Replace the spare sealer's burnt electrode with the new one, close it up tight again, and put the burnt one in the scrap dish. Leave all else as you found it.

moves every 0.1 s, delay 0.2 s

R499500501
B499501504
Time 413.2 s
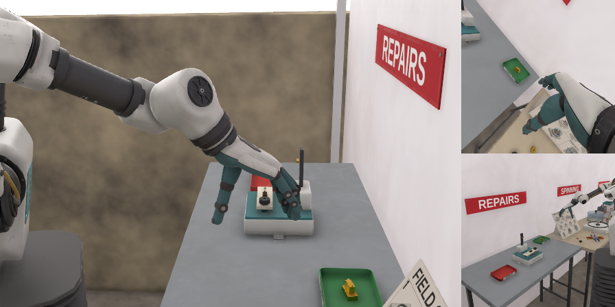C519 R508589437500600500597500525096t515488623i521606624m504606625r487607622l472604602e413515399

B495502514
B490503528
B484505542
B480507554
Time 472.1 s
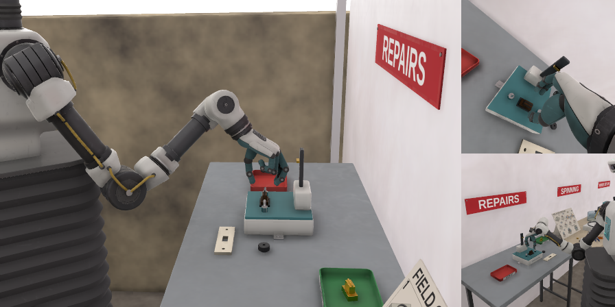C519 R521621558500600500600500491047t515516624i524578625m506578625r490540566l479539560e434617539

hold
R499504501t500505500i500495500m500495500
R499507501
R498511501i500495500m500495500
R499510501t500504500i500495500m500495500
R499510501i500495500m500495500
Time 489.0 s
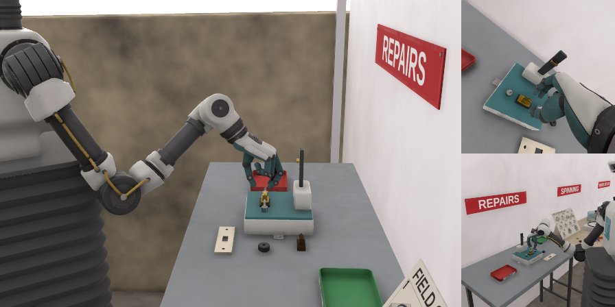C519 R518622555502600500599498489028t515525624i524568625m506569625r490540566l479539559e431619537

hold
R499500501
hold
hold
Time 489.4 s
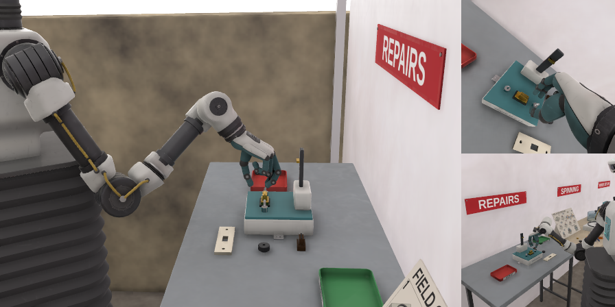C519 R517621554501600500600499492028t515525624i524568625m506569625r490541566l479539559e431619534

Ri500501500
Rt499494501i499508501m500494497
Rt500482502i497521502m499482484
Rt500470500i496531500m499475463
Rt501469498i495529497m500481459
Rt500478497i494517496m501495470
Rm501499487
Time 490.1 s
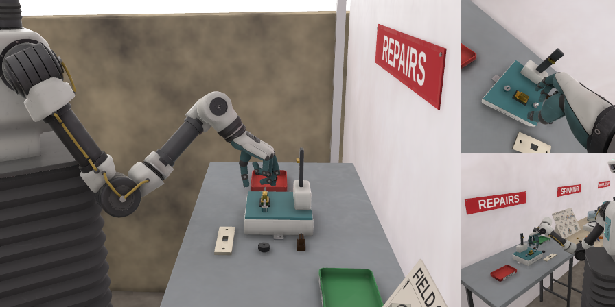C519 R517621554501600500600499491045t515510626i521588628m505550608r490541566l479539559e431619533

Rm501499494
Ri499503499m500499495
hold
R495502496t500514502i500490501m500501498
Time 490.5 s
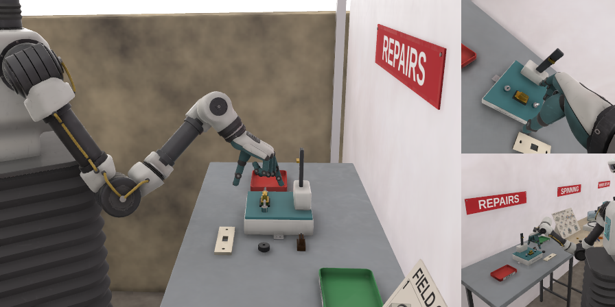C519 R517621554501600500600499491070t515488623i516603625m506543578r490541566l479539559e431619533

R485506485t500516500
R474510472t500515499i500487500
R465514462t500509493i500489491
R461519459t501510487i500489486
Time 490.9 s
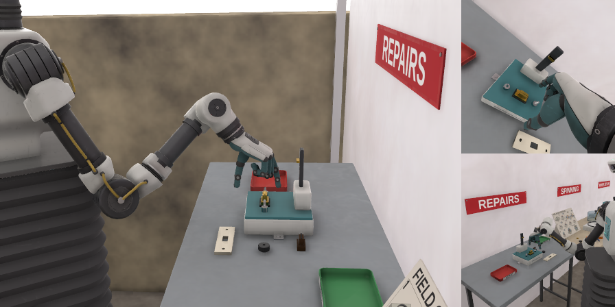C519 R515622552501600500600499491056t515499625i515595626m506544574r490541566l479539559e430620531

R462527460t501510489i500491490
R468534467t500506498i500496499m500500499r500500499l500500499
R478541478t500502496i501497494m500500501r499500500l501500500
R488538489t499502497i500499499m499500500
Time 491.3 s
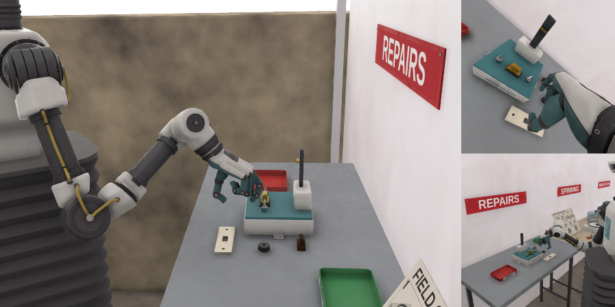C519 R501629537501600500600499491035t516513613i516581614m506544574r490541566l479539559e417621504

R495525496t500498496i500502497m500500501l500500501
Rt499500499i499500500
Rt500504500i500495498m500500498r500500498l500500498
Rt500500499i500500499m500500499r501500500l501500500
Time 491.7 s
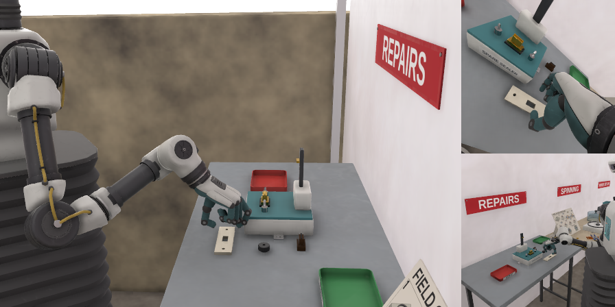C519 R495642531501600500600499492031t515515610i516579612m506544574r490540566l479539559e405619492

Rt500503499i500498499m500500499r501500499l501500499
Rt500497500i500503500m500500501r500500501l500500501
Rt500502500i500497499m500500499r500500499l500500499
R499500501t501506499i501493498m500500497r500500497l500500497
R499501501t501509498i501491497r500500497
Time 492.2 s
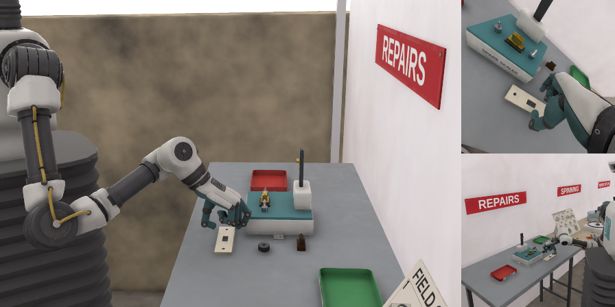C519 R495642531501600500600499492030t515516610i516578610m506544574r490540566l479539559e405619492

R499509501t500497498i500503498m500500502r500500501l500500502
R499520501500500501500t500494498l500500502
R498526501
R498525501l500500501
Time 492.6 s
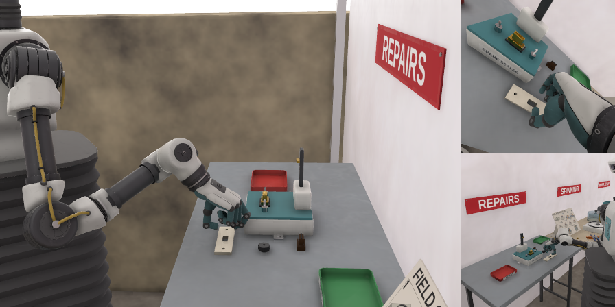C519 R495644531501600500600499492023t516520608i516573608m506544572r490540564l479539558e405619492

R498516501
R499508501
hold
hold
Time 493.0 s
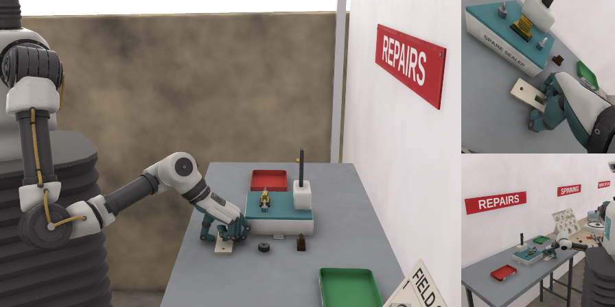C519 R495651531500600500600500492030t516516607i516578607m506544574r490540566l478539559e401621495

Rt501509499i501491500
Rt500503500i500498500
Rt501505499i501495499m500500498r500500498l501500498
Rt501506498i501494498m500500497r500500497
Rm500500497l501501497
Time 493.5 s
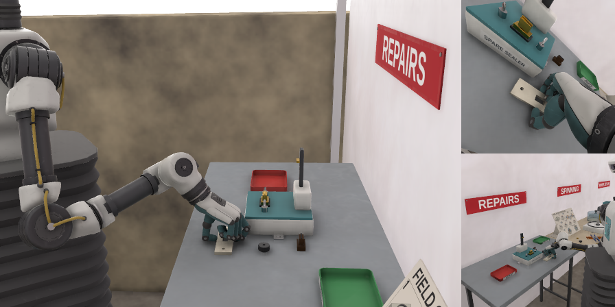C519 R495652531500600500600500492023t516520607i517573607m506544574r490540566l478539559e401621495

Rt501506499i501494499m500500497r500500497
Rt501506499i501494499m500500497r500500497l501500498
Rt501507499i501493499m500500497l500500498
Rm500500497r500500497l500500498
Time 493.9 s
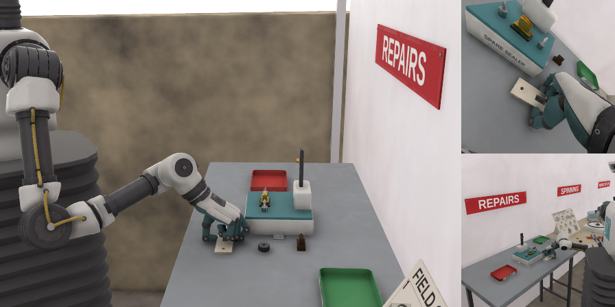C519 R495652531500600500600500492021t517522606i517572606m506544570r490540562l479540556e401621495

Rt500508498i501492498m500500497l500500498
hold
Rm500500497r500501497l500501498
R499498501
R499493501
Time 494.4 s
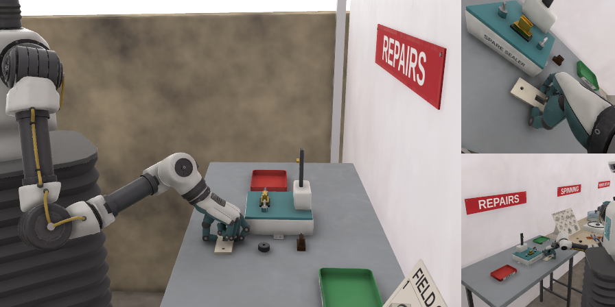C519 R495652531500600500600500492021t517522606i517572607m506544566r490540559l479540554e401621495

R501478501m500501498r499501499l500501499
R503460503
R509449510
R516449519r500502499l500500499
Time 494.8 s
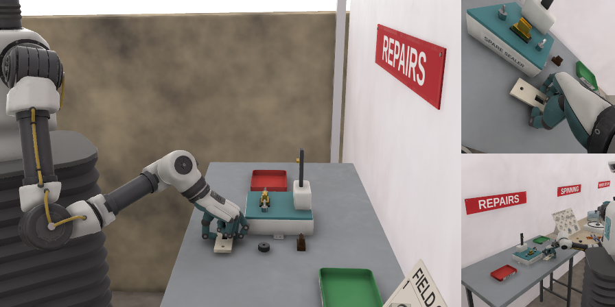C519 R495649531500600500600500491021t516522606i517572607m506544564r490541557l478541552e402621495

R526459530
R534471539
R539484545
R540491547
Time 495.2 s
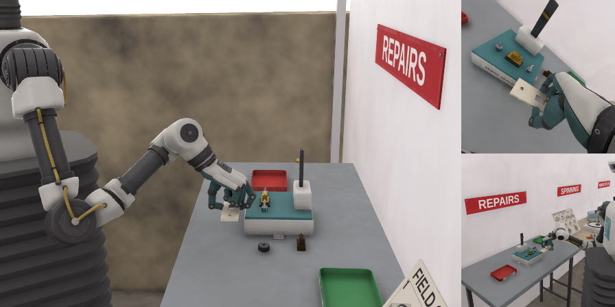C519 R500631537500600500600500491022t516522606i517572607m506545563r490543556l478542551e415621503

R537500543
R531507536
R519511523
R508509510
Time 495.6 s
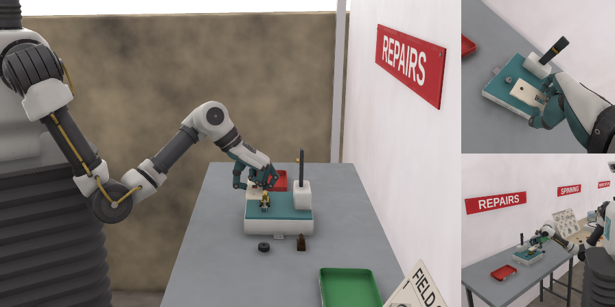C519 R516627553499600500600501492022t516522606i517572607m506545563r490543556l478542551e428621532

R501506502
hold
hold
hold
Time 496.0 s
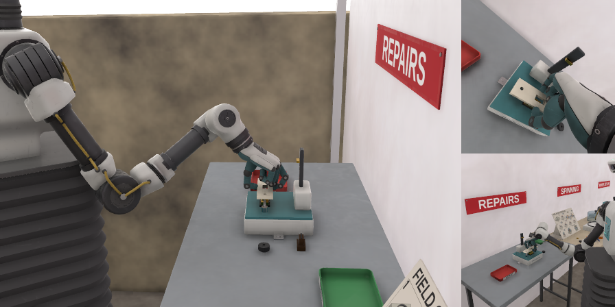C519 R521630559499600500600501492022t516522606i517572607m506545563r490543556l478542551e430619538

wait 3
R499500500501500500500
R498501500502500499500
R498502500
R498502500
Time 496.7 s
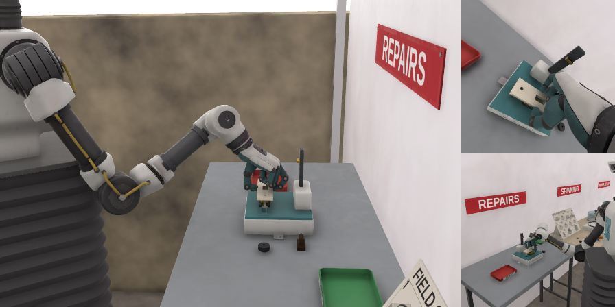C519 R521630559500600501600500492022t516522606i517572607m506545563r490543556l478542551e430619538

R499502500
R499503501
R499504501
R499504501
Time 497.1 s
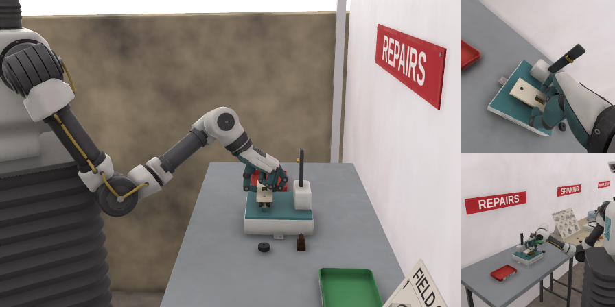C519 R521631559501600502600500491022t516522606i517572607m506545563r490543556l478542551e429620536

R499504501
R499505501
R499506501
R499506500
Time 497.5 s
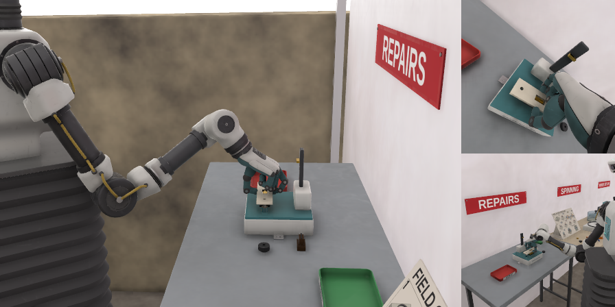C519 R521633559501600502600500491022t516522606i517572607m506545563r490543556l478542551e428620536

R499505500
R499505500
R499505501
hold
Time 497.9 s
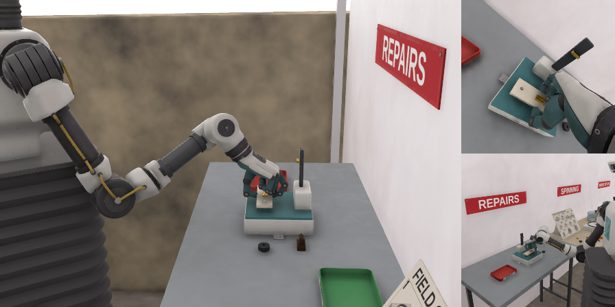C519 R521635559501600502600500491022t516522606i517572607m506545563r490543556l478542551e427621536

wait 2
Rt500505499i501495499
Rt500501500i500499500
Rt500498500i500502500
Rt499496500i499504500
Rt499494501i499505500m500500502r500499501l500499501
Ri499505501m500499506r500499502
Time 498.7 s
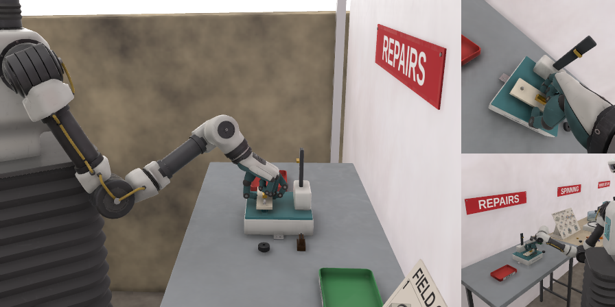C519 R521636559501600502600500491023t516521606i517573607m506545563r490543556l478542551e427621536

Ri500502500m500498507r500498506l500499504
Rm500499507r500499504
R499497500m500500506r500498507l501499506
R499492500t501500500m500501505
